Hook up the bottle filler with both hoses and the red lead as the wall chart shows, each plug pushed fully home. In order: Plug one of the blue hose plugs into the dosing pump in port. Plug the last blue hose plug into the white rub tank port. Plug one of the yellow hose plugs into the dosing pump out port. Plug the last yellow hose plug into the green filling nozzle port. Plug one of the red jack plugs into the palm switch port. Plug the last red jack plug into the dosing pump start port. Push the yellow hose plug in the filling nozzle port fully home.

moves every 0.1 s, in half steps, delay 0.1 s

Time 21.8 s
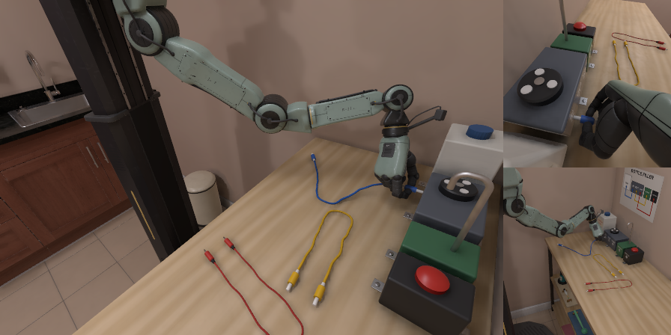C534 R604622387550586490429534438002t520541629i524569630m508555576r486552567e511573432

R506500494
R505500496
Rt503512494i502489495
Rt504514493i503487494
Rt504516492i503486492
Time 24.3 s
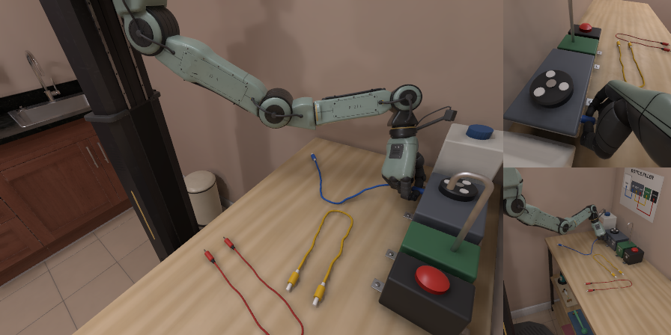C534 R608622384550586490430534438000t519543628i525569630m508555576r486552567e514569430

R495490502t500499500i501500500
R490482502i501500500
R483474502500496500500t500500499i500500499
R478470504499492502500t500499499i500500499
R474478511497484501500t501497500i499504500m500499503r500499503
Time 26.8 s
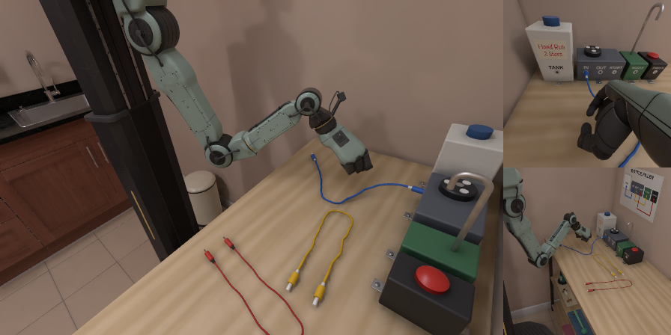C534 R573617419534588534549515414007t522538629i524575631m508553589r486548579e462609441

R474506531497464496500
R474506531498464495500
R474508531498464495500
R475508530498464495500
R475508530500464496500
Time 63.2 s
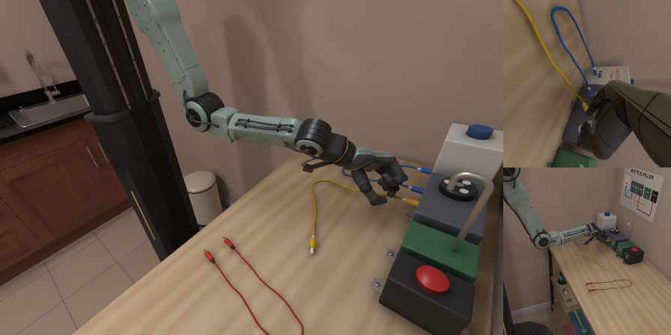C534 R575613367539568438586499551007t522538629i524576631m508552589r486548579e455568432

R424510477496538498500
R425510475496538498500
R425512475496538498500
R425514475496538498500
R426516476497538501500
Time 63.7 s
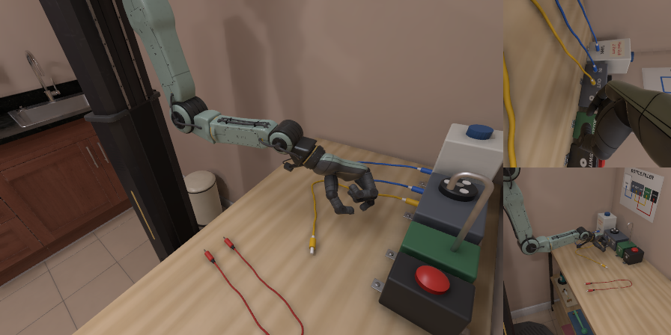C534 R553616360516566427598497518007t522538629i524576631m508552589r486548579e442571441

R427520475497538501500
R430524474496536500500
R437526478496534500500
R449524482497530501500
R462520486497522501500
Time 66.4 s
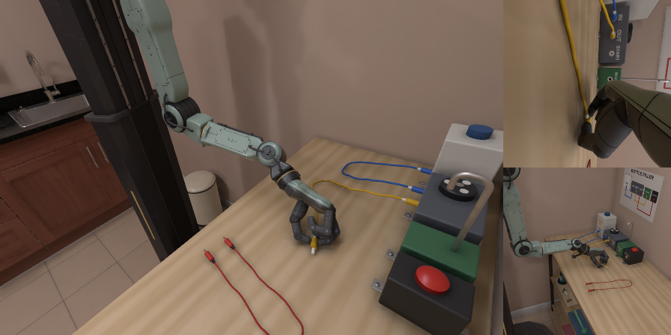C534 R529631352483564425597496475003t522540629i524572632m508552589r486548579e437572444

Rt501506496i501493495m500500496r500500497
Rt502510495i502491495r500500496
Rt501506498i501494498m500500496r500500496
R500494500t501503499i501497499m500500496r500500497
R500486500m500500496r500500497
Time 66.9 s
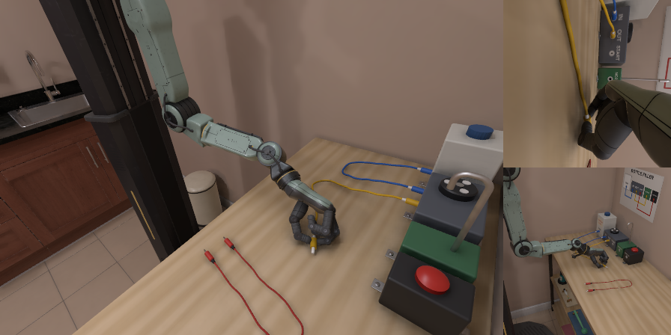C534 R529631352483564425597496475002t522540628i524570630m508553584r487548575e437572444

R503476499500498500500m500500496r500501497
R506468501500492500500t500505498i500496498m500500496r500501497
R513466500502484501500m500500496r500501497
R521468500502478501500
R527476501500474500500t501505498i501495498m500501498r500501498
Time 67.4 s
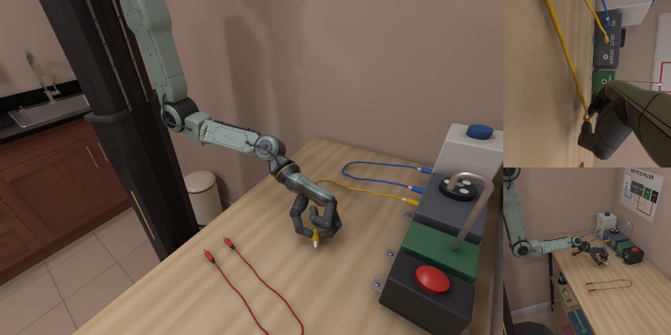C534 R531624352489565424599497483002t522540628i524570630m508553578r486550570e436572444

R529484502500472500500t501506498i501494498r500501498
R530486500502470501500t501507497i501493497r500501498
R531488501502468501500t501508497i501492497r500501499
R531492501502468501500t502510496i502491496
R533496502502468501500i502491495
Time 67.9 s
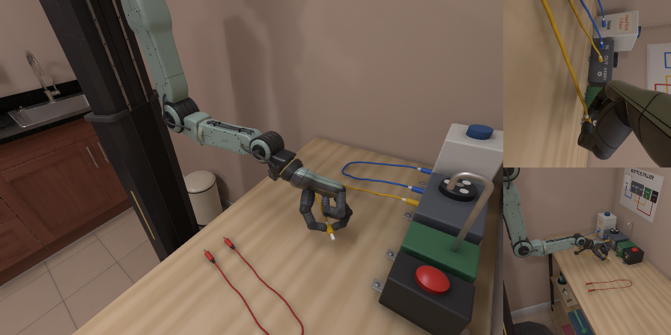C534 R539620352508565424600498509002t522540628i524570631m508554576r486551567e437572443

R536496501502466501500
R537498499502464501500t501510495
R540498497502464501500
R540500497502464501500
R540502494502462501500
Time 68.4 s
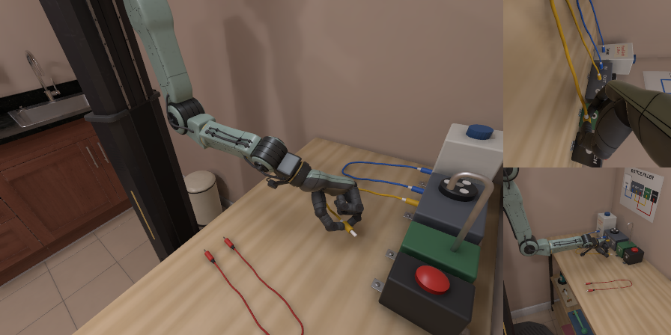C534 R552619353533566432590499543002t522541629i525570631m508554576r486551567e446570433

R540504490502462501500
R538504489501464503500
R534504487501468503500
R529504488502472501500
R519502490502478501500
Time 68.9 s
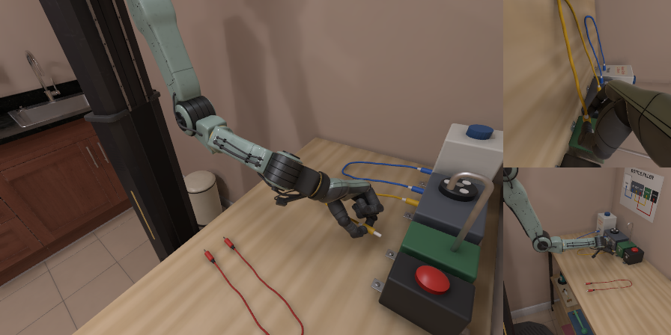C534 R562620351551566446573500569002t522541629i525570631m508554576r486551567e455566421

R513500493502486501500
Rt501509496i501492496
Rt501505498i501495498m500501499
Rt501504498i501496498
hold
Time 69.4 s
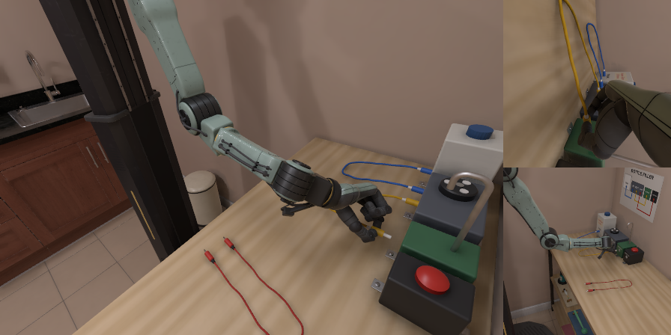C534 R566620350557567452565499576003t522540629i525570631m508554576r486551567e460562415

Rt501506497i501495497m500500501
R505500496t501509496i501492496m500499501
R507500490
R511502488501498503500t501510496i501491496
R513502484
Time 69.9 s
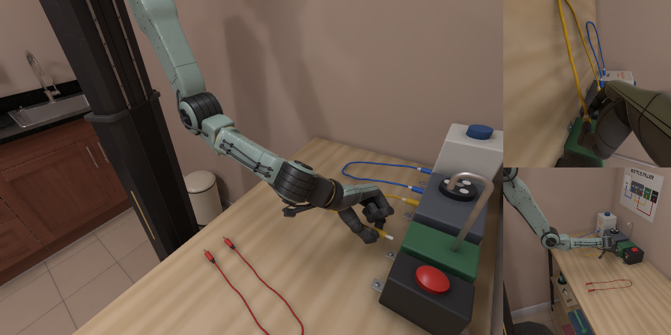C534 R567620348557568453564500577002t522540628i524570631m508554576r486551567e462561412

R514500487i502490495
R510500490i502491496m500500499
R508498493
R507498495
R507498495
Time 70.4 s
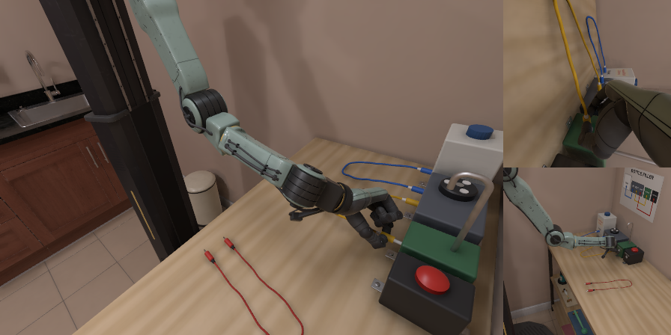C534 R570620345557568453564500577002t522541629i525570631m508554575r486551567e465558409

R505500496
R504500497
Rt502510495i501490495
Rt502512494i501488494
Rt502514493i502487493
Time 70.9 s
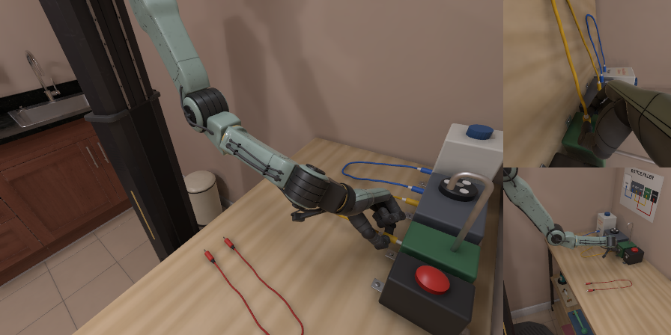C534 R571620345557568453564500577002t522541629i525570631m508554575r486551567e466558408

Rt502516492i503485492
Rt503519490i504482490
R502500496t503520489i504481489
R505500496
R506500494
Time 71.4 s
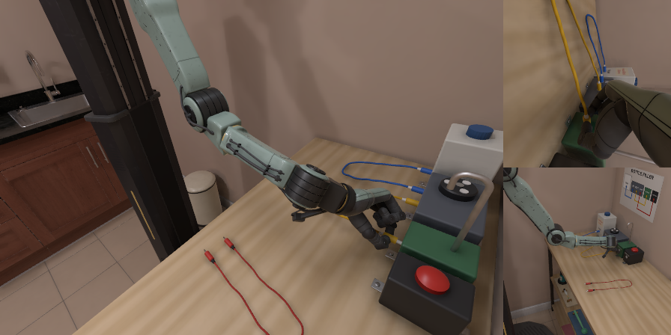C534 R571620345557568453564500577002t523541629i524570631m508554575r486551567e466558408

R506500492
R506500492
R506500492
R509498491
R513500489
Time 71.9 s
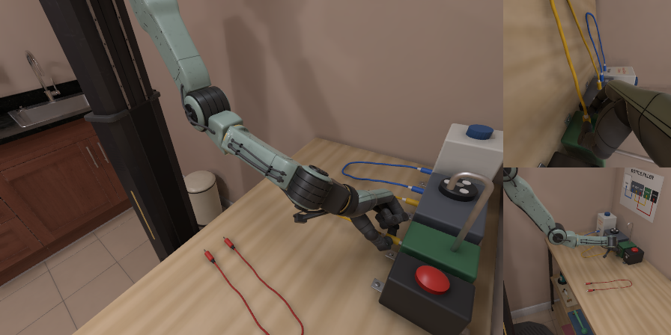C534 R572620344557568453564500577002t523541629i524570631m508554575r486551567e468556407

R515500485
R516500483
R515500485
R514500487
hold
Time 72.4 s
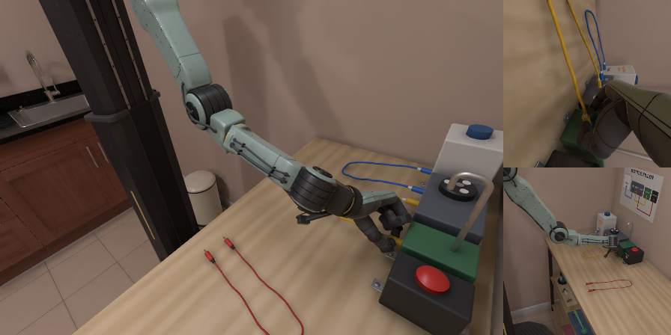C534 R573620343557568453564500577002t524541628i524570631m508554575r486551567e469555405

hold
R503500495
R496500503
R496500503
R496500503502500501500t500518490i504483489
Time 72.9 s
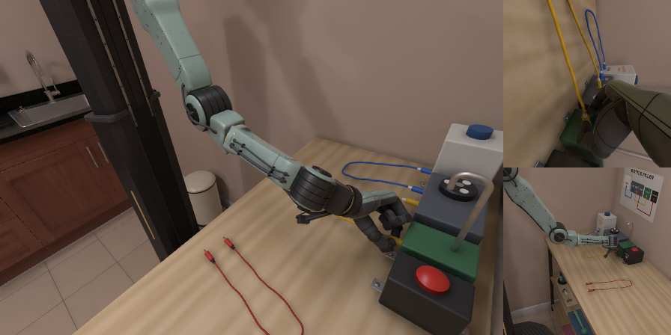C534 R573620343557568453564500577002t524541629i524570631m508554575r486551567e468556406

Rt500516491i503484490
Rt500513493i503487492m500501500r500501499
Rt501515493i501485491
Rt502516492i497484490
Rt503518490i500482488
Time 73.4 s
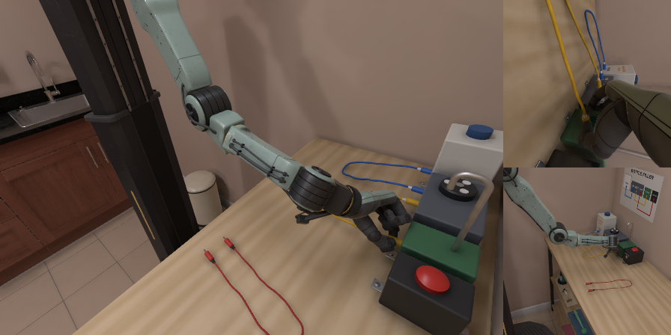C534 R573620343556568453564500577002t522541629i528569632m508555575r486552567e468556406

Rt502509495i499490494
Rt500500499i501500500
R499492502t500499500i501500500
R495484504i501501500
R488476505t500499500i500501499
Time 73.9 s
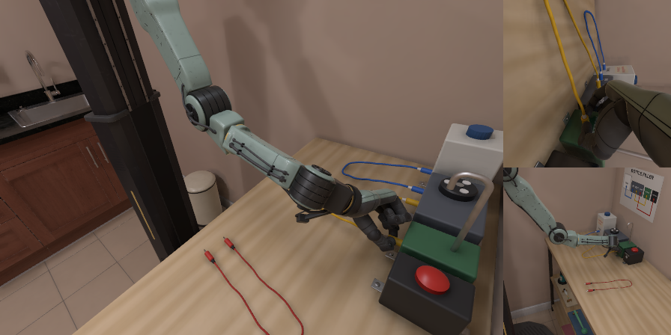C534 R572618343556568453564500577003t522540628i528570632m508555575r486552567e468556407

R478472507503500504500t500498500i500502500
R467472507509502509500t500496500i498505500m500499506r500498505
R451480508514504517500t500498500i497504499m500499507r500498506
R435488506518506521500m500500507r500499506
R425494505522506523500i498501499m500500507r500499507
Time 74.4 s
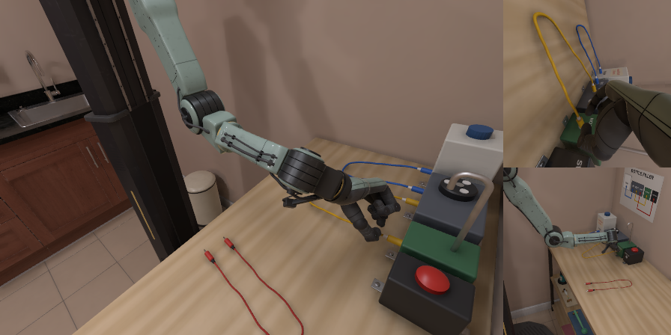C534 R560613346547578459566500575008t522537628i525575631m508554582r486550572e462560410

R420500505524506527500m500499506r500499506
R419502502526508528500i499500500m500499505r500498505
R418504501526508528500
R418506501526506528500
R419506502527506526500
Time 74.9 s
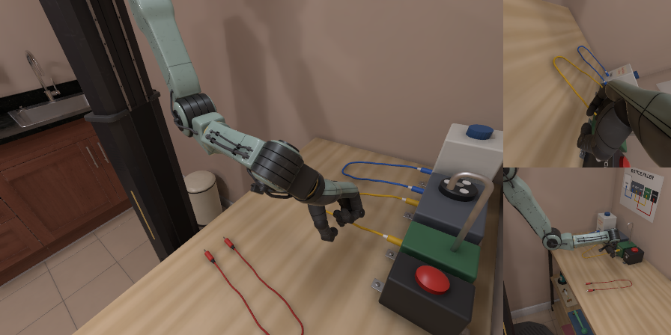C534 R539614347526593475571500571008t522537628i524576630m508553589r487548579e458561408

R418506504527508526500
R418508504529508527500
R419512502529506527500
R418514501527506526500
R418514501528506524500
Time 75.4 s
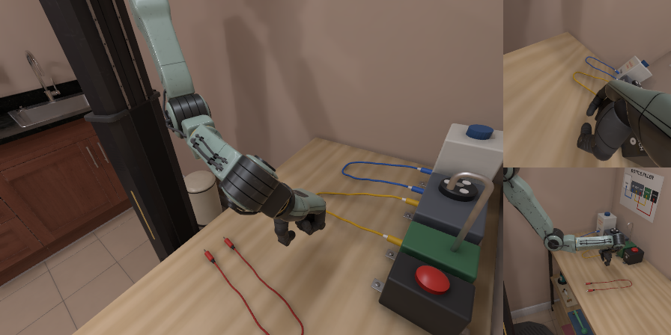C534 R513617349500600501576499565008t522537628i524576630m508553589r487548579e454558402

R418516501530508525500
R419518502530508525500
R422520501528506524500
R422524501528506524500
R431524502525506520500
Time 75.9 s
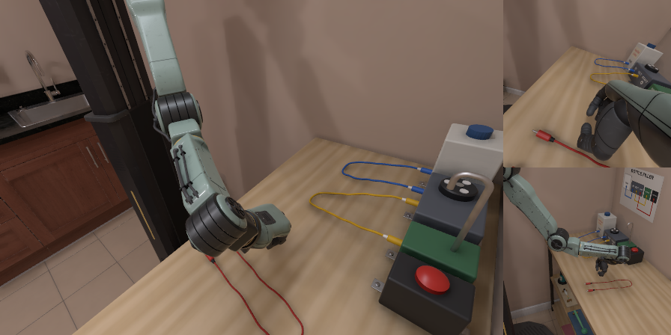C534 R490622351479594528580500560008t522537628i524576630m508553589r487548579e452553392

R443522501521504516500
R459518501516502513500
R477512501510502507500
R488506501
hold
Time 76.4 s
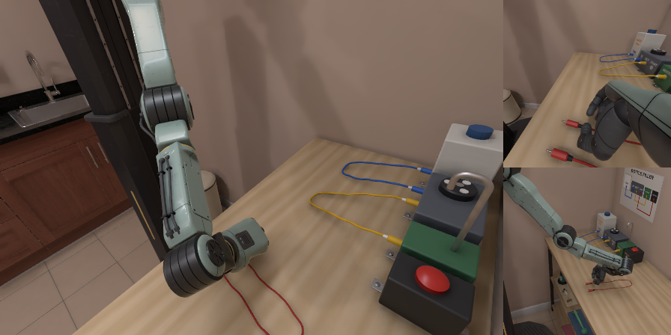C534 R480626352472587541582499557008t522537628i524576630m508553589r487548579e451547383

R500498500499500502500
R502498501
hold
hold
R497504505
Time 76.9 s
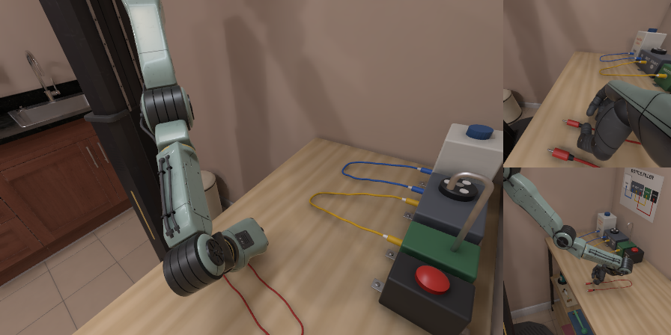C534 R479626352471587541582500557008t522537628i524576630m508553589r487548579e450548384

R492506511
R485510519
R482514525
R485516524
R490518519
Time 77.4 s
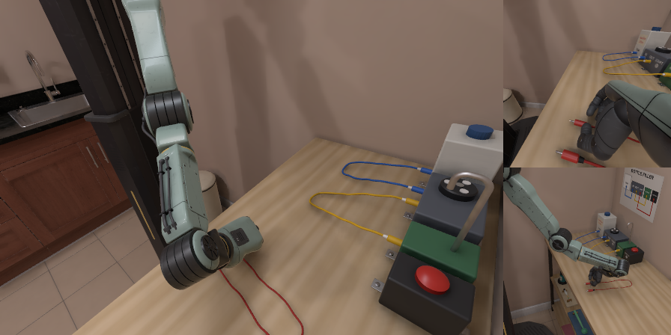C534 R476629357471587540582500557008t522537628i524576630m508553589r487548579e448553390

R494520511
R496518503
R498512499500498500500
R500508500
hold
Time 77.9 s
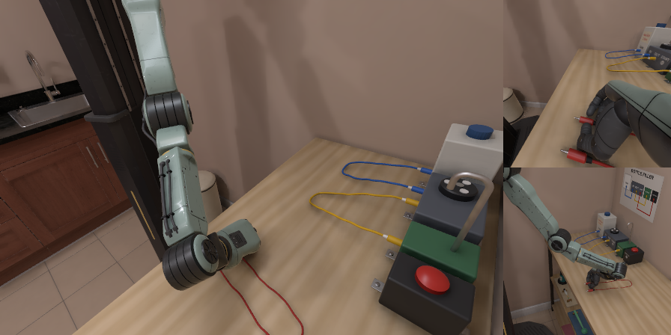C534 R475633358471587540581500558007t523538628i524575630m508553589r487548579e448552389

R501504503t500500501
hold
hold
Rt499500501
hold
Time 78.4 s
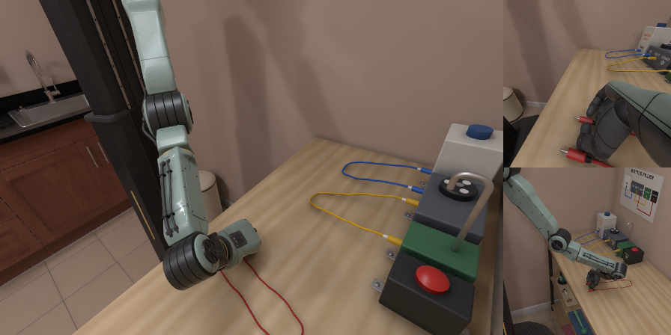C534 R475633358471587540581500558007t523538628i524575630m508553589r487548579e448552389

Rt499502501i500498501
Rt499504500i500495500
hold
Ri500495500
Rt499502500i500495500
hold
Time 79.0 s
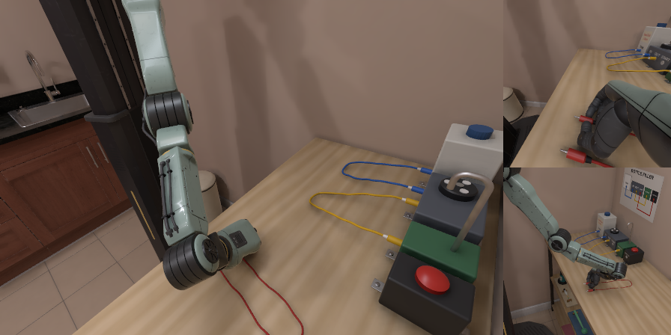C534 R475633358471587540581500558001t523541628i524569631m508553589r487548579e448552389

Rt500504498i501495497m500500499r500500499
Rt501512494i503488493m500500496r500500497
R500502500t502519490i504483489r500500496
R503496499i503483490m500500496r500500496
R508486498500502500500t501517492m500500496r500500497
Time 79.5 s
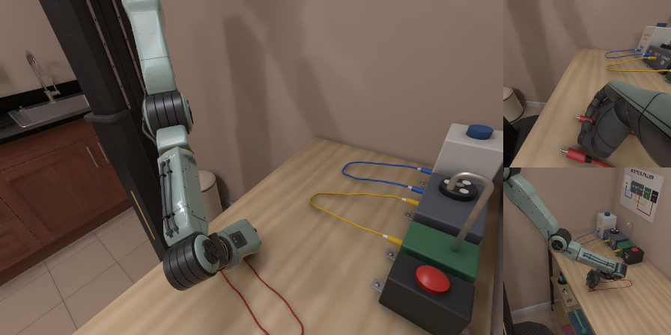C534 R475633358471587540581500558000t523542628i525567630m508553585r487548575e448552389

R514474494500504500500t501513494i502487493m500500496r500500497
R527468492500508500500t501509496i502491496m500500496r500501497
R544470490500516500500t501507496i502492496m500500496r500501497
R558472488500524500500t501508496m500500496r500501497
R569478489500532500500t501511495i502490494m500500497r500501497
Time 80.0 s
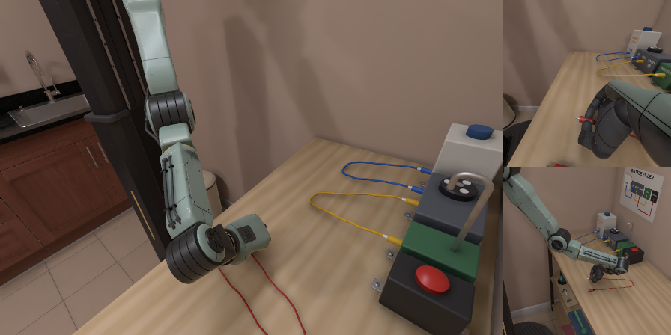C534 R483626356475587543587501550000t523542628i525567630m508553579r487549571e449553390

R575482491499536502500t501513494i502488493m500501498
R572484493497538501500t502515493i502486492m500501498r500501498
R567486493497538501500t502516491i502484490r500502499
R565488494497538501500t502518490i502483489
R563488493497538501500
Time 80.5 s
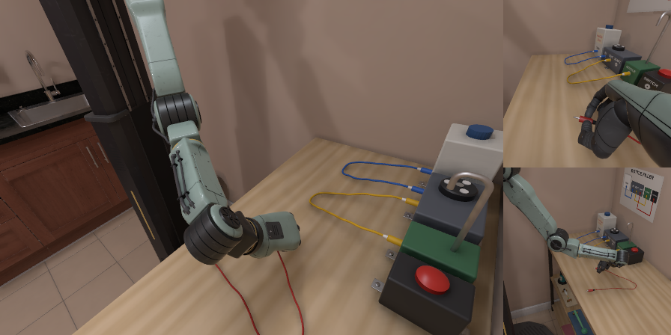C534 R504621354488587548598503518000t523543628i526567630m508554575r486551568e451555394

R558488493498538499500
R555490495498538499500
R551490493497538501500
R546490495499538502500
R543492496499538502500
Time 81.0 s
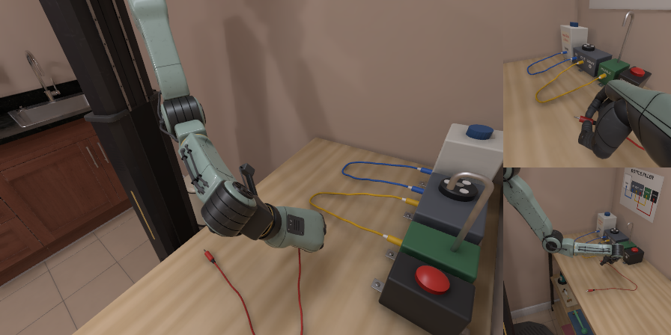C534 R521617352505588548598505479000t522543628i525567630m508554575r486552568e451560404

R541494495497538501500
R539494496497538501500
R534494496499538502500
R531494496499538502500
R530494495499538502500
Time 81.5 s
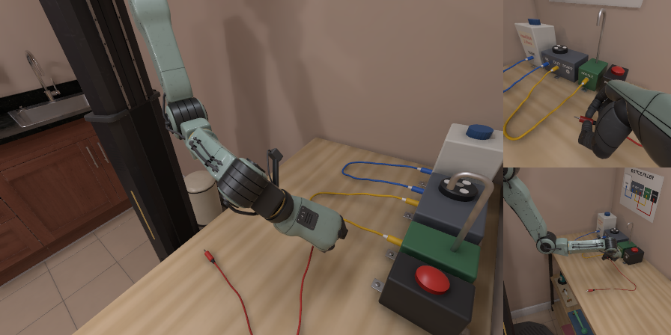C534 R532616350520588542584507445000t522543628i525567630m508554575r486552568e451564414

R527496496499538502500
R525498495499536502500
R523498494499536502500
R521500495501538503500
R518500496501538503500
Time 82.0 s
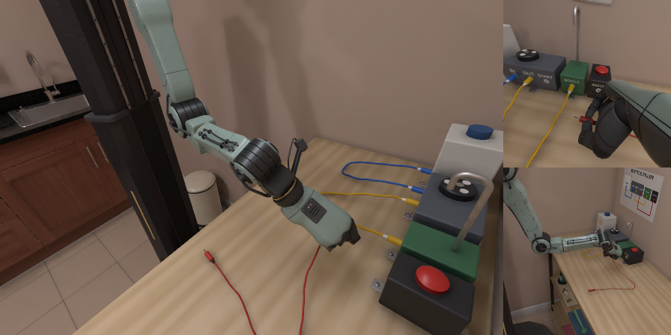C534 R540615348532589534559509420000t522543628i525567630m508554575r486552568e450567421

R516500495499536502500
R514500494499536502500
R513500493501536503500
R513502493502538501500
R511504492502538501500
